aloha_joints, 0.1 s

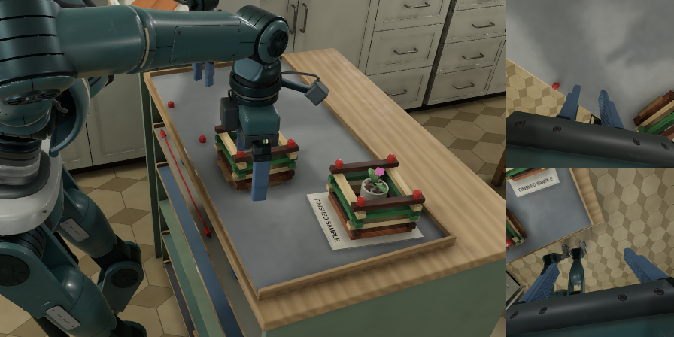R joints -14 129 20 117 -54 76 -145, 367 -311 290, 0 0 -100, 0 -100 0, 110. L joints 66 70 -73 123 -100 90 -93, 370 293 114, 1 1 -100, 59 -81 0, 32. Torso joints 435. Base. Camera 221 -937 781, 18 77 -61, 98 -19 5
[1.152, 1.221, -1.266, 2.138, -1.747, 1.571, -1.621, 0.29, -0.239, 2.256, 0.354, 2.049, -0.949, 1.319, -2.536, 1.00, 0.435, 0.000, 0.000, 0.000]

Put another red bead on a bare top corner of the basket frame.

[1.064, 1.344, -1.299, 2.224, -1.797, 1.465, -1.665, 0.29, -0.239, 2.256, 0.354, 2.049, -0.950, 1.319, -2.536, 1.00, 0.435, 0.000, 0.000, 0.000]
